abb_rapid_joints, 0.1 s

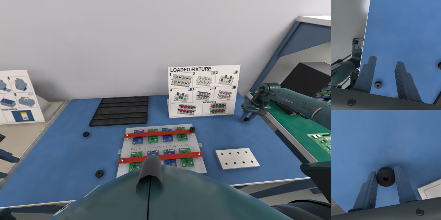R joints 63 63 -75 61 -97 76 15, 482 -530 30, -1 -2 -100, 30 95 -2, 28. L joints 109 108 -103 128 -91 99 -71, 263 447 188, 0 0 -100, 100 -2 0, 32. Torso joints 458. Base. Camera 110 -8 538, 69 -7 -72, -10 -99 0
T_ROB_R: MoveAbsJ [62.6,62.7,-74.9,61.4,-97.3,76.1,15.5], vmax, fine, tool0;
T_ROB_R: g_MoveTo 27.9;
T_ROB_L: MoveAbsJ [109.5,108.2,-102.6,127.7,-91.1,98.6,-70.9], vmax, fine, tool0;
T_ROB_L: g_MoveTo 31.6;
Set_torso [458.2];
Set_base [0.0,0.0,0.0];

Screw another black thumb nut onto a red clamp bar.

T_ROB_R: MoveAbsJ [65.6,68.3,-79.2,75.7,-96.3,76.5,8.2], vmax, fine, tool0;
T_ROB_R: g_MoveTo 0.0;
T_ROB_L: MoveAbsJ [109.6,108.2,-102.4,127.6,-91.0,98.8,-70.9], vmax, fine, tool0;
Set_torso [457.0];
Set_base [-0.2,0.3,0.0];
